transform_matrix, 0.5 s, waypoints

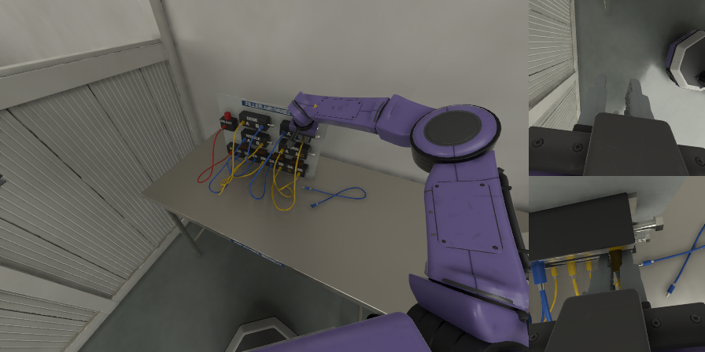R 699 -294 280, 43 -32 -84, -60 -80 0, 13. L 534 567 382, 19 -20 -96, -71 -71 0, 25. Base. Head -11 46. Camera 128 -14 692, 68 -13 -72, -19 -98 0
right matrix: 0.674 -0.598 0.434 0.699 -0.506 -0.801 -0.320 -0.294 0.539 -0.004 -0.842 0.280; gripper: 0.013
left matrix: 0.678 -0.708 0.195 0.534 -0.681 -0.706 -0.195 0.567 0.276 0.000 -0.961 0.382; gripper: 0.025
base: 0.000 0.000 0.000
head: -0.194 0.801

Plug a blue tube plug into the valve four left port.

right matrix: 0.674 -0.598 0.434 0.700 -0.506 -0.801 -0.320 -0.295 0.539 -0.004 -0.842 0.279; gripper: 0.025
left matrix: 0.679 -0.708 0.194 0.535 -0.681 -0.706 -0.195 0.566 0.275 0.000 -0.961 0.382
base: 0.000 0.000 0.001
